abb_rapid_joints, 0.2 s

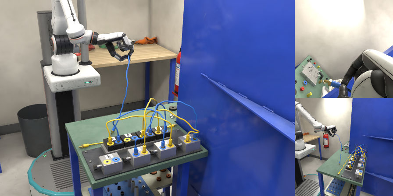R joints -3 -8 139 -69 -78 56, 447 269 346, 34 54 -77, -3 83 56, 0, tips 26 56 154, 26 75 157, 10 64 89, -15 61 79, -31 59 72. Torso joints 590. Base. Camera 1834 -303 787, -82 40 -41, 43 90 2
MoveAbsJ [-2.8,-8.5,138.9,-69.0,-78.0,56.3], vmax, fine, tool0;
g_MoveTo 0.0;
Set_thumb [25.9,56.3,154.3];
Set_index [26.4,75.1,157.3];
Set_middle [9.6,64.2,88.7];
Set_ring [-14.7,60.8,79.3];
Set_little [-31.2,59.4,72.0];
Set_torso [589.6];
Set_base [0.0,0.0,0.0];

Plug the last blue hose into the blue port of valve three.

MoveAbsJ [-0.9,-3.5,135.6,-68.1,-75.6,46.3], vmax, fine, tool0;
Set_thumb [28.3,80.2,140.1];
Set_index [31.4,50.7,140.0];
Set_middle [9.6,64.2,88.6];
Set_ring [-15.1,61.3,78.9];
Set_little [-30.3,59.0,72.4];
Set_base [0.1,-0.1,0.0];
